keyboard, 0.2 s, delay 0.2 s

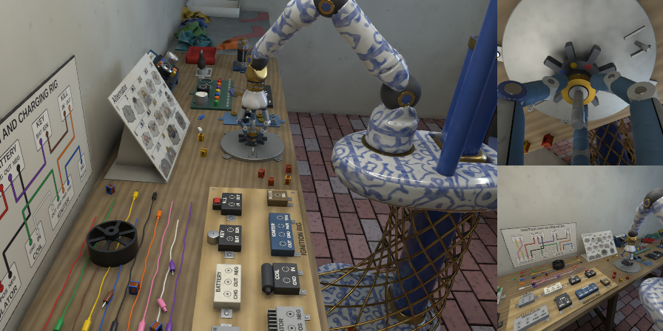R 51 677 1365, 0 100 -1, 88 0 48, 32, tips 0 -24 146, 19 10 146, -22 14 147. Base. Camera 743, 3 52 86, 100 -5 0

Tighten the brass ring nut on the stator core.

> x15 index 1 0 1
